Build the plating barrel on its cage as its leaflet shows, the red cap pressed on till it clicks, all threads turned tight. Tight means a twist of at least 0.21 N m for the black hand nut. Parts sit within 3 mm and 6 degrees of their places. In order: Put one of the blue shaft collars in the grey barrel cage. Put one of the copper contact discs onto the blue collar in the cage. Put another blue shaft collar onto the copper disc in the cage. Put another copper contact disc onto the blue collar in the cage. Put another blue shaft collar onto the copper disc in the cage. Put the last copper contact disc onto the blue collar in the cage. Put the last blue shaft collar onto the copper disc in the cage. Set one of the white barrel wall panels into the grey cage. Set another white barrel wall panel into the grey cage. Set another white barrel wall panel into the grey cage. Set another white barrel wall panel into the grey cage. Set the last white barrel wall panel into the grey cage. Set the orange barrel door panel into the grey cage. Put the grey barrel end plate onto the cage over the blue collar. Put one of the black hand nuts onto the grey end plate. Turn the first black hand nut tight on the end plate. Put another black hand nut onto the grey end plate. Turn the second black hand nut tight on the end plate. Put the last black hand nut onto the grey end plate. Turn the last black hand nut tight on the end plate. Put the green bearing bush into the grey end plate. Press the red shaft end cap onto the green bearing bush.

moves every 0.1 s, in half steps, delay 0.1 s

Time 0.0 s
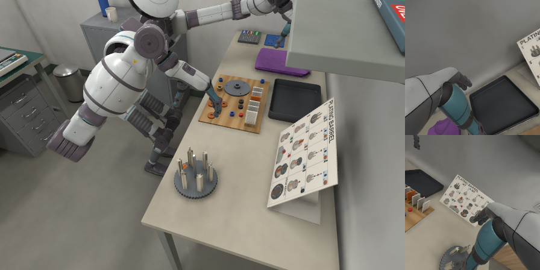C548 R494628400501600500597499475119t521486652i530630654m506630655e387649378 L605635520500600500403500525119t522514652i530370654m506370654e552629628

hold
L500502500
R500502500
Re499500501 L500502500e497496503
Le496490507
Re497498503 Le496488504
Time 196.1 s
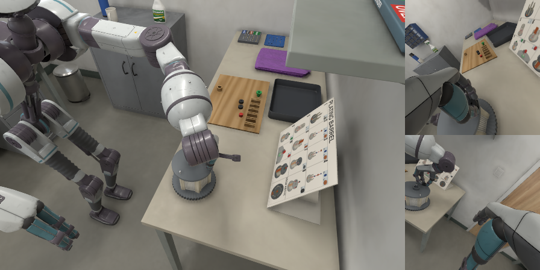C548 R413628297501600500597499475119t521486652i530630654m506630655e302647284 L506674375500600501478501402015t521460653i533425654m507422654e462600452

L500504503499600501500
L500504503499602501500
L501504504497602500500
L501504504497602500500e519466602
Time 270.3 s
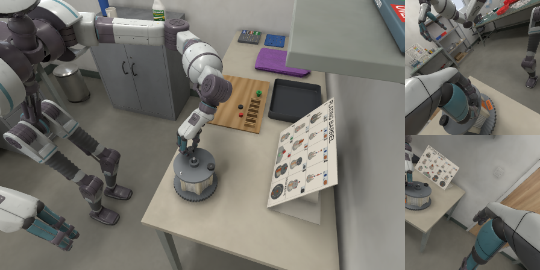C548 R413628297501600500597499475119t521486652i530630654m506630655e302646284 L488674394500600500572500570019t522462653i534423655m509423655e468618512

L501494501500484500500t500500499
L501484501500454500500t500500499i500499500m500499500
L501476501501432499500t500501500i500498500m500498500e493470564
L499476501500426500500t500506500i499495499m500494499e490460569
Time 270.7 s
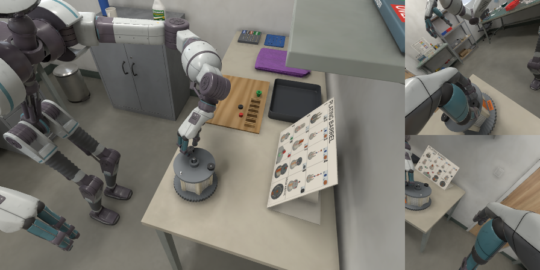C548 R413628297501600500597499475119t521486652i530630654m506630655e302647284 L488671394500600501549499587022t522463653i535421655m509421655e467615519

L499482501499428499500i499495500e490460561
L499488501499430499500t500504500m500496500e490458552
L497490500497430500500e491456540
L499494499497434500500e493468527
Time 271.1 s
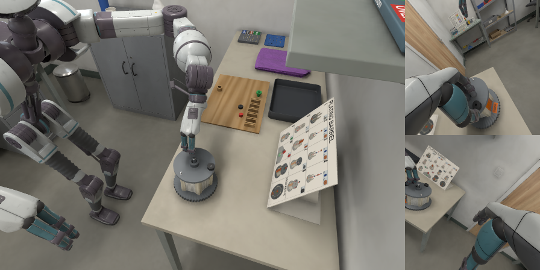C548 R413628297501600500597499475119t521486652i530630654m506630655e302647284 L488669394499600501497499600032t521468653i534416655m509415654e465606529

L497498500499436499500e494508517
L497500500500434497500e496530510
L500500500500430497500
L500496497500428497500
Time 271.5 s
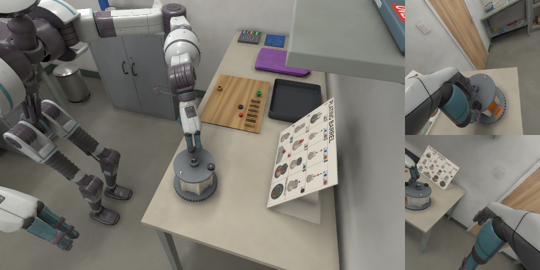C548 R413628297501600500597499475119t521486652i530630654m506630655e301647284 L488668394499600501450499587033t521469653i534416655m509415655e464608531

L497500497500426497500
L497500497500418497500e513502453
L499500499501410499500
L500498497503402497500e519502408
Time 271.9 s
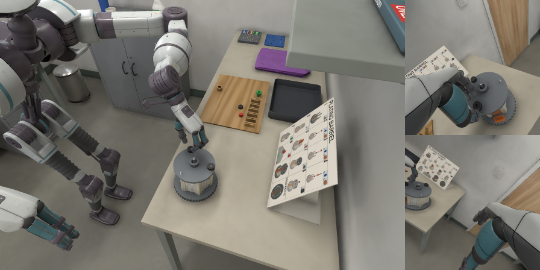C548 R413628297501600500597499475119t521486652i530630654m506630655e301646284 L487668394498600499409499542033t521469653i534416655m509415655e467610522

L501500496503394497500e517504390
L499498496504396499500
L499500496504408499500e509476393
L497508497506430497500e506446412
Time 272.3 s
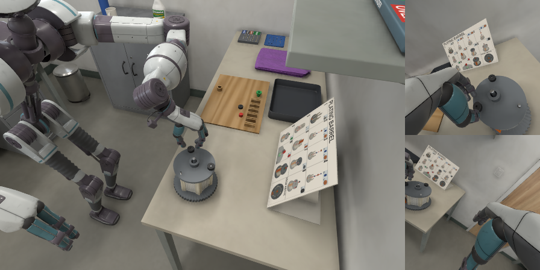C548 R413628297501600500597499475119t521486652i530630654m506630655e301646284 L487669394499600498405498470032t521469653i534416655m509415655e470610501

L500510500506450497500i500501500e502448434
L499520501504470499500t500497500i500504500m500504500e500464458
L500526500503488500500t500493500i500507500m500507500e500466477
L500524500t500490500i500507500m500510500e500476489
